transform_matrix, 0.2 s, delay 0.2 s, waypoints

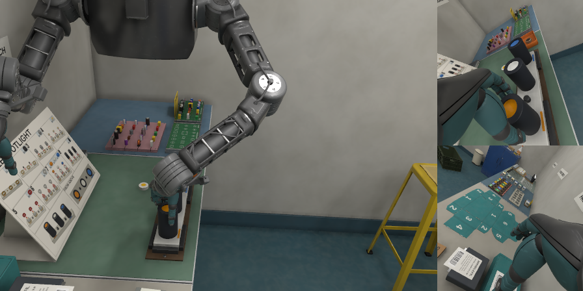R 679 -162 1163, 0 0 -100, 100 0 0, 96, tips 15 -12 123, 21 106 124, 4 106 125, -13 107 122. L 435 130 930, -1 -2 -100, 92 40 -1, 69, tips 15 -5 124, 24 -89 126, 6 -89 125, -10 -40 66. Base. Camera 1300 267 1626, -88 0 -48, -3 100 5
right matrix: 0.000 1.000 0.000 0.679 1.000 0.000 -0.001 -0.162 -0.001 0.000 -1.000 1.163; gripper: 0.096; thumb: 0.015 -0.012 0.123; index: 0.021 0.106 0.124; middle: 0.004 0.106 0.125; ring: -0.013 0.107 0.122
left matrix: -0.400 0.916 -0.006 0.435 0.916 0.400 -0.016 0.130 -0.012 -0.012 -1.000 0.930; gripper: 0.069; thumb: 0.015 -0.005 0.124; index: 0.024 -0.089 0.126; middle: 0.006 -0.089 0.125; ring: -0.010 -0.040 0.066
base: 0.000 0.000 0.000

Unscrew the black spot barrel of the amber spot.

right matrix: -0.001 1.000 0.000 0.679 1.000 0.001 0.000 -0.163 0.000 0.000 -1.000 1.163
left matrix: 0.476 0.880 0.000 0.435 0.880 -0.476 -0.003 0.130 -0.003 0.001 -1.000 0.930; gripper: 0.059; thumb: 0.015 -0.010 0.124; index: 0.024 -0.085 0.126; middle: 0.006 -0.083 0.125; ring: -0.010 -0.040 0.065
